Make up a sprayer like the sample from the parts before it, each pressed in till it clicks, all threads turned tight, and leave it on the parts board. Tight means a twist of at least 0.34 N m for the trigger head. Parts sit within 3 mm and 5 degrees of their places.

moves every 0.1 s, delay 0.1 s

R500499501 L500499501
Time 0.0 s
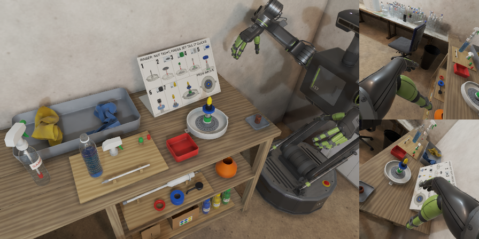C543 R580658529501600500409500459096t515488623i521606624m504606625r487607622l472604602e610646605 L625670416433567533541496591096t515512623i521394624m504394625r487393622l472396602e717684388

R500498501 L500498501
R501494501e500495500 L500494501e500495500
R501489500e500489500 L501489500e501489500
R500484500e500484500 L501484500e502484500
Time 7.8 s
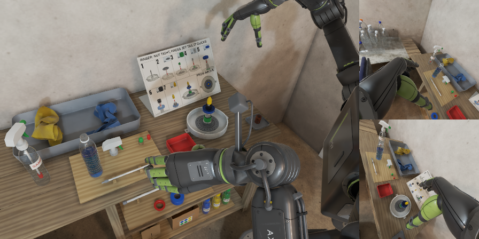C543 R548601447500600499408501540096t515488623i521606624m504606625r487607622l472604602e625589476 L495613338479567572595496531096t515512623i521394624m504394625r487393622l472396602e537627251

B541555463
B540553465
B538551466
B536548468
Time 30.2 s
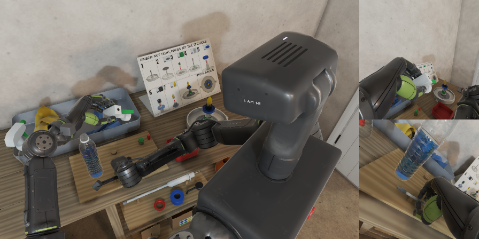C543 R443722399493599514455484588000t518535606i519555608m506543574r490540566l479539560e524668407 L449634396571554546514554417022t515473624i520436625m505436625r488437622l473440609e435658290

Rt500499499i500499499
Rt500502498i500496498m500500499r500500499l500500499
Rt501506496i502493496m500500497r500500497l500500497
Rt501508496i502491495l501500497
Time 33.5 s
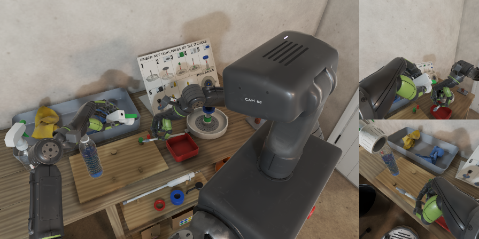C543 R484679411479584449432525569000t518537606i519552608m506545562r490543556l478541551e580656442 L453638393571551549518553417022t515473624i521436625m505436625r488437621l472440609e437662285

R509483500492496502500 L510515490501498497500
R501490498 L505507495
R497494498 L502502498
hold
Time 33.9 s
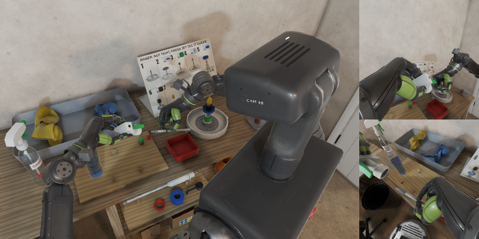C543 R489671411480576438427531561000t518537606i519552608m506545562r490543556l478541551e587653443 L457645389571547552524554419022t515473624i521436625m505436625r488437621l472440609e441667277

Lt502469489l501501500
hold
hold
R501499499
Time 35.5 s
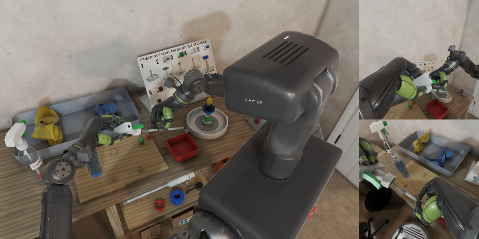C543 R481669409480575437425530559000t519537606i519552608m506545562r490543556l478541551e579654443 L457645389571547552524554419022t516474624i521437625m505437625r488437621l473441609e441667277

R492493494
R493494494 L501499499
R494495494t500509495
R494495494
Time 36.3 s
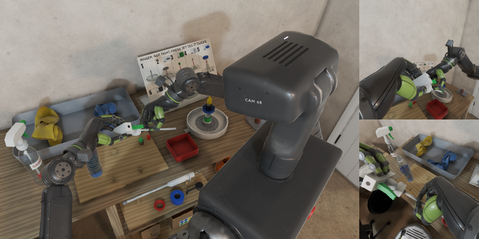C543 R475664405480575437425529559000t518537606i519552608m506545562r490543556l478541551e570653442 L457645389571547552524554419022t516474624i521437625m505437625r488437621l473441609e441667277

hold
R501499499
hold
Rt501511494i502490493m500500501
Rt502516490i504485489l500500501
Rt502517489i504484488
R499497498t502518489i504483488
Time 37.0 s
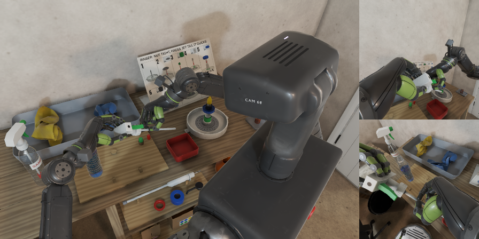C543 R475664405480575437425529559000t518537606i519552608m506545563r490543556l478541551e569653442 L457645389571547552524554419022t516474624i521437625m505437625r488437621l473441609e441667277

R496496496e495496501 L502499500
R495496495 L502500501t502468488r501504499l499500500
R496495494 L504502501
R496494494 L506503502500500500500
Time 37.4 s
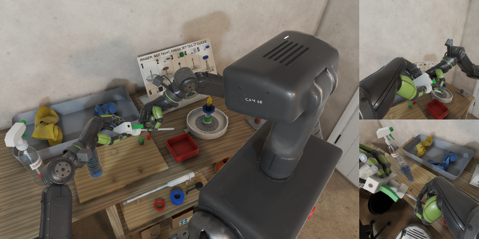C543 R474664404480575437425530560000t517538606i519552608m506545563r490543556l478542551e568652442 L456645389571547552524554419022t516474624i521437625m505437625r488437621l473441609e441667277

R495493493 L507503502
R494492493 L508504503
R494492492 L508505504
Lt502467487i499518494m499508497r500503499l500499500
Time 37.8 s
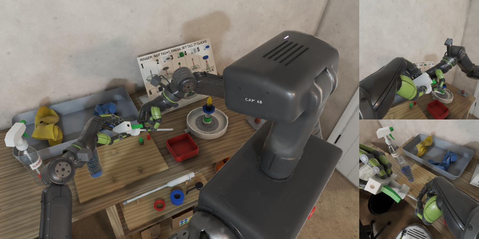C543 R473663404480575437426530560000t515538606i519552608m506545563r490543556l478542551e566652442 L456645389570548553524554419022t517474624i521437625m505437625r488438621l473441609e441667277

L508506503
hold
hold
R499494496 L507505502
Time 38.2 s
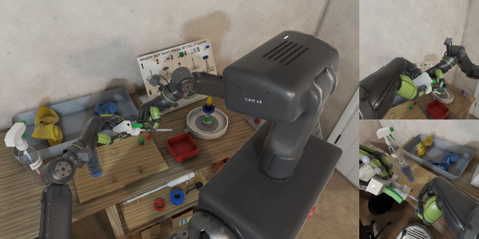C543 R472663403480575437426531560000t514538606i519552609m506545563r490543556l478542551e566652442 L456645389570547553524554419022t518473624i522436626m504437625r488438621l473440609e441667277

R501496497 L506504501
R503498499 L505503501
R505499500 L503502500
R506500501 L502501499
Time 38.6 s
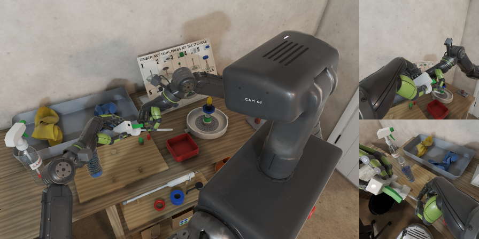C543 R473663404479575437426530560000t515538606i519552609m506545563r490543556l478542551e567652442 L457645389571547553524554419022t518473624i522436626m504437625r488438621l473440609e441667277

R506501502 L501499499
R504501502 L500498499
hold
hold
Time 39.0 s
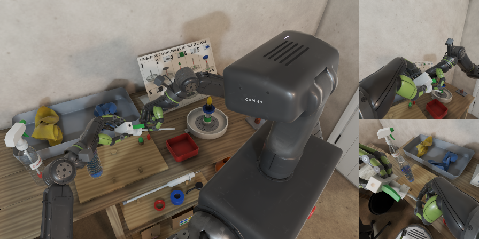C543 R475664404479575437425529559000t517537606i519552609m506545563r490543556l478542551e569652442 L457646389571547552524554419022t518473624i522435626m504437625r488438621l473440609e441668277

R500500500
R499499499500500500500t502513492i503486490 L500498499
R500498499t501505498i501495497
Rt500499500i500501500
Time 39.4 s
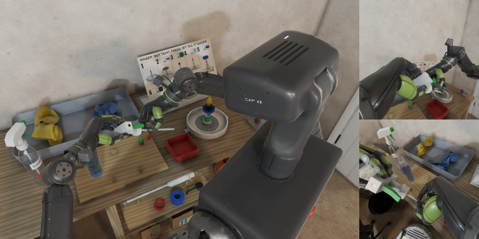C543 R474664404479575437425530559000t516537606i519552609m506545563r490543556l478542551e568652442 L457645389571547552524554419022t518473624i522435626m504437625r488438621l473440609e441668277

Rt500497500i499503500
R501499499t500495501i499505500
Rt500485500i498518499m500499505r500498504l500499501
Rt500491500i498514499m500500505r500499504l501497503
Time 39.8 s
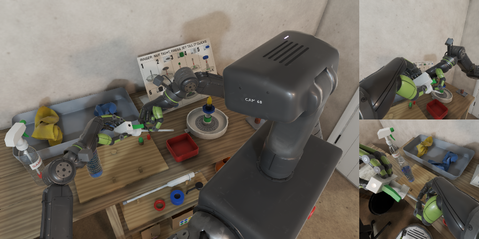C543 R474663404479575437425529559003t516533607i518557609m506545563r490543556l478541551e568652442 L457645389571547552524554419022t518473624i522435626m504437625r488438621l473440609e441667277

Ri499509499m500498508r500498507l501498505
Rt501500500m500500505l501499503 L501499499
Rm500499505r500500504l500500502
R501498500r500500502l500500502
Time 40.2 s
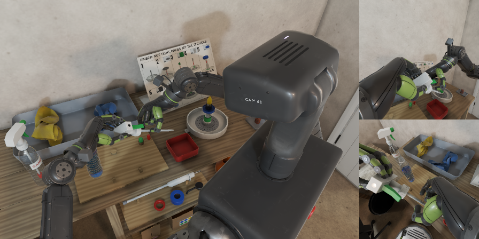C543 R474664404479575437425529559016t517525606i517569608m506544572r490541563l479539556e568652442 L457645389571547552524554419022t518473624i522435626m504437625r488438621l473440609e441667277

R502494504r500500502
R504488508m500500501
R506483513r500500502l501500502
R506481517t500497500i500503500 L501499498
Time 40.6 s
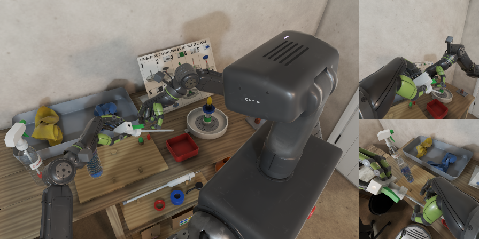C543 R475660406479575437425529559016t517525607i517569608m506543574r490541565l478539558e569651443 L457645389571547552524554419022t518473624i522435626m504437625r488438621l473440609e441667277

R503488517502500499500 L498498493500498498500
R498499517504499497500l500500501 L495497486501495495500
R492508525508498494500 L489496474501492491500
R489513535511498491500 L484495463502489487500
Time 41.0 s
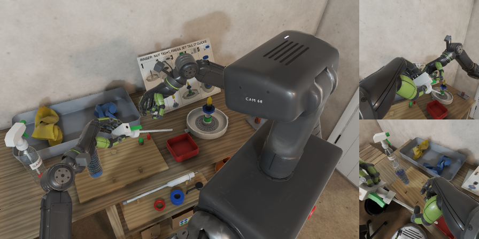C543 R475658415482578440425529560020t517522607i517572608m506544574r490541566l479539559e569648444 L455645385570543556531553421022t518473624i522435626m504437625r488438621l473440609e442668273

R490518539514498489500 L480494452502486484500
R494523538516498489500 L478493447503484482500
R502528527516497490500 L479493448503485482500
R510532516514497491500 L481493451502486482500
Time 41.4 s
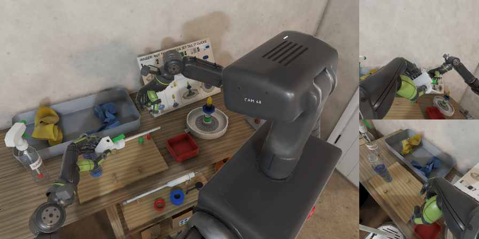C543 R471667432497590456427528563020t517522607i517572608m506544574r490541566l479539560e562644444 L446642365564525572559545433022t518473624i522435626m504437625r488438621l473440609e450666250

R511538512514496494500 L483493455502486483500t502468487m501509496r500504499e536501462
R508543514515496497500 L484494459502487485500e537504470
R500547520515496500500 L487496468502490488500e529503479
R491548526516495503500 L491496478502494492500e519500487
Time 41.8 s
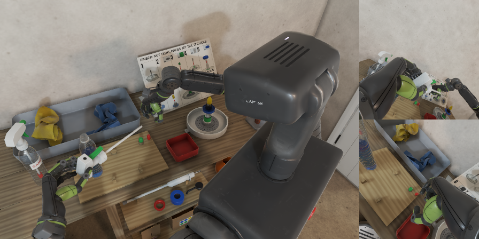C543 R475684439506597476426520564020t517522607i517572608m506544574r490541566l479539560e564647443 L438639347552509585580530448022t518473624i522435626m504437625r488438621l473440609e466665232

R487548528514495505500 L496498489501497496500e510501494
R487546526513496505500 L499498496
R491541519510497504500
R494533511506498503500
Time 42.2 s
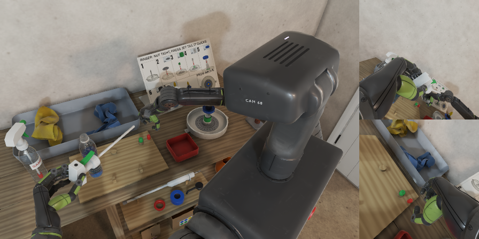C543 R469705451502600496421504561020t517522607i517572608m506544574r490541566l479539560e564655441 L436638343549505587583527451022t518473624i522435626m504437625r488438621l473440609e471665228

R498522506503500502500
R500514502
R501507500
hold
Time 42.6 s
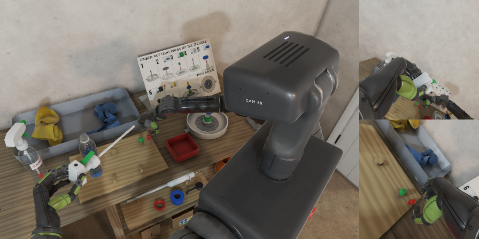C543 R468714453500600500420500560020t517522607i517572608m506544574r490541566l479539560e563660438 L436638343549505587583527451022t518473624i522435626m504437625r488438621l473440609e471665229

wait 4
R502498501 L502499500
hold
hold
L502498500
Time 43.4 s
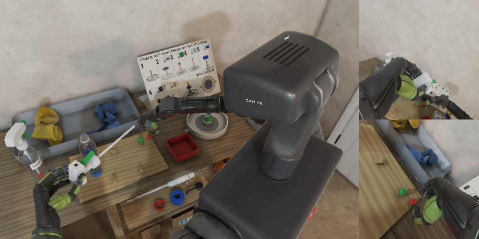C543 R468714453500600500420500561020t517522607i517572608m506544574r490541566l479539560e563660438 L436638343549505587583527451022t518473624i522435626m504437625r488438621l473440609e471665229

hold
R501500500
R500504500e498498501
R500508500e498500500
R500512500
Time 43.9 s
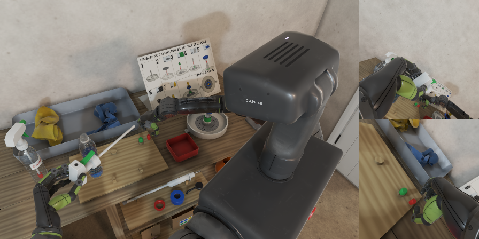C543 R467716453500600500420500561020t517522607i517572608m506544574r490541566l479539560e563660438 L436638343549505587583527451022t518473624i522435626m504437625r488438621l473440609e471665228

R500516499
R500515499
R501512499
R501508500
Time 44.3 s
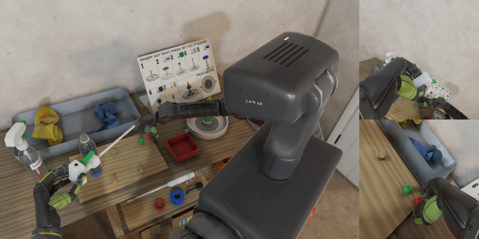C543 R467722453500600500420500561020t517522607i517572608m506544574r490541566l479539560e562662437 L436638343549505587583527451022t518473624i522435626m504437625r488438621l473440609e471665228

R501504501
hold
hold
Rt500503500i500497500
Rt500505500i500495500
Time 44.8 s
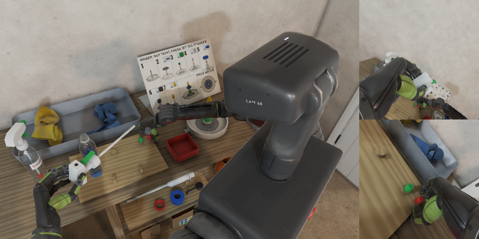C543 R467724454500600500420500561020t517522607i517572608m506544574r490541566l479539560e562663436 L436638343549505587583527451022t518473624i522435626m504437625r488438621l473440609e471665228

Ri500495500
Ri501495500
Ri501495500
Rt500501500i500495500 Lm500509496r500505498
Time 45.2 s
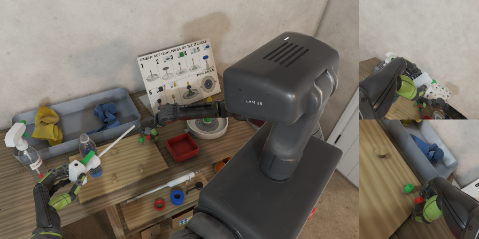C543 R467724453500600500420500561012t517527607i518566608m506544574r490541566l479539560e562663436 L436638343549505587583527451022t518473624i522435626m504437625r488438621l473440609e471665228

Rt500502500i500495500
Rt500503500i500495500
Rt501504500i501495500
Rt501504500i501495500
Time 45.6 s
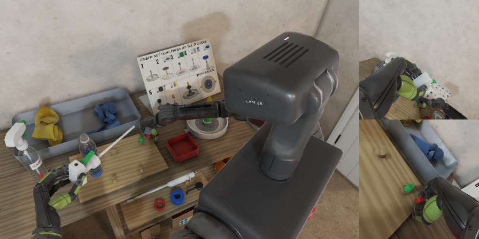C543 R467724453500600500421500561007t517530607i518560608m506544574r490541566l479539560e562663436 L436638343549505587583527451022t519473624i522435626m504437625r487439621l473440609e471665228

Rt500502500i500499500
Rt500503498i500496498m500500499r500500499l500500499
Rt500506496i501493495m500500497r500500497l500500497
Rt501508495i502491494l501500497
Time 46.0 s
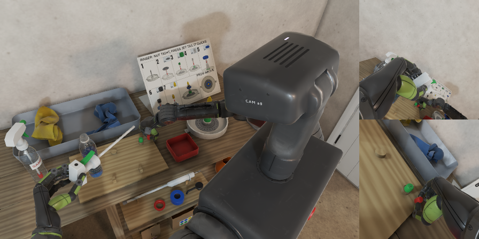C543 R467724453500600500421500561004t518532607i518558608m506544574r490541566l479539559e562663436 L436638343549505587583527451022t519473624i521435626m504437625r487439621l473440609e471665228

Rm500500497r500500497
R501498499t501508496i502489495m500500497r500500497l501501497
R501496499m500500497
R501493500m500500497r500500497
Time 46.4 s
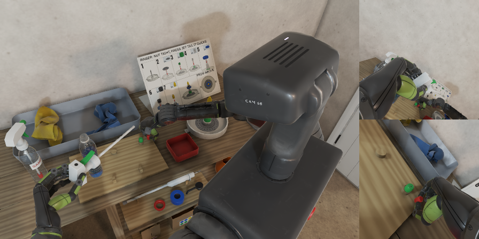C543 R467724453500600500420500561003t518533606i518558608m507544570r490541562l479539555e562663436 L436638343549505587583527451022t519473624i521435626m504437625r487439621l473440609e471665228

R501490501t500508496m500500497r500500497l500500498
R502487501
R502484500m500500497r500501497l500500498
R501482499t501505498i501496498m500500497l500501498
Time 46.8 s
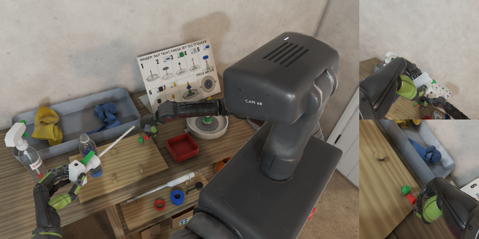C543 R467719454500600500421500561000t518538604i520550605m507544566r490541559l479540553e562662437 L436638343549505587583527451022t519473624i521435626m504437625r487439621l473440609e471665228

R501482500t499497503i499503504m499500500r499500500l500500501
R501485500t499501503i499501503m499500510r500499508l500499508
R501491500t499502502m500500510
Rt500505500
